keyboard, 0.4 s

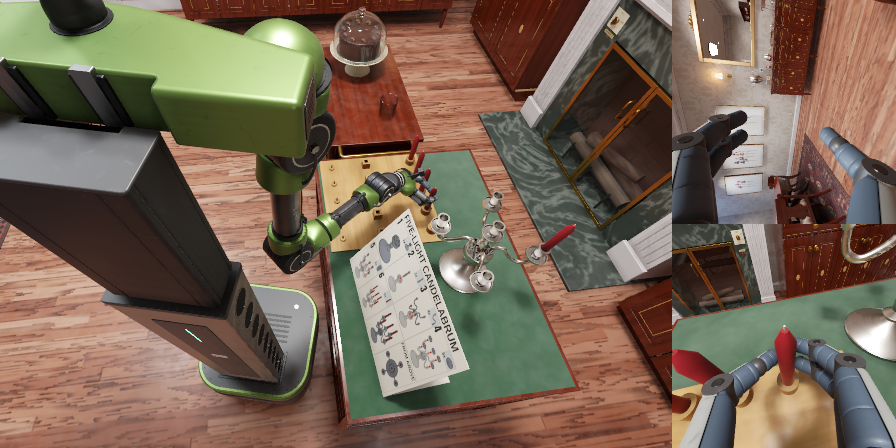R 346 926 704, 86 50 -4, -4 0 -100, 12, tips 0 -13 145, 12 15 147, -12 17 146. L -560 734 926, -12 18 98, 2 98 -18, 80, tips 0 49 146, 12 -48 147, -12 -48 147. Base. Camera 1817, 2 85 53, 100 -2 0

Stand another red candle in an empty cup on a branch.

R> r39 s1 x12
